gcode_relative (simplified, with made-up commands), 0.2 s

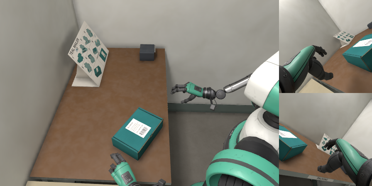R 447 -248 142, 67 26 -70, 66 23 72, 73, tips 15 3 124, 24 90 125, 7 91 125, -10 40 66, -22 39 59. L 448 255 141, 68 -24 -69, -65 22 -73, 73, tips 15 -3 124, 24 -91 125, 6 -91 125, -10 -40 66, -21 -39 60. Base. Camera 95 554 1028, 43 -56 -71, -80 -60 -2

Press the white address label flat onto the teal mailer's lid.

M2
